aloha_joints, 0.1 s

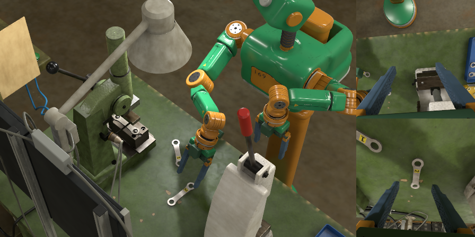R joints 72 -1 -62 69 37 -94 59, 502 -5 971, 46 -3 -89, 6 100 0, 65. L joints 146 38 -120 94 132 -96 47, 335 167 1133, 0 0 -100, 0 100 0, 80. Torso joints 823. Camera 1261 683 2582, -44 -43 -79, -69 73 -1
[2.540, 0.659, -2.097, 1.649, 2.297, -1.672, 0.825, 1.00, 1.252, -0.014, -1.083, 1.201, 0.642, -1.647, 1.033, 0.81, 0.823]

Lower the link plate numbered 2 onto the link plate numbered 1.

[2.538, 0.658, -2.097, 1.647, 2.297, -1.672, 0.824, 1.00, 1.246, -0.043, -1.093, 1.086, 0.627, -1.564, 0.991, 0.65, 0.823]
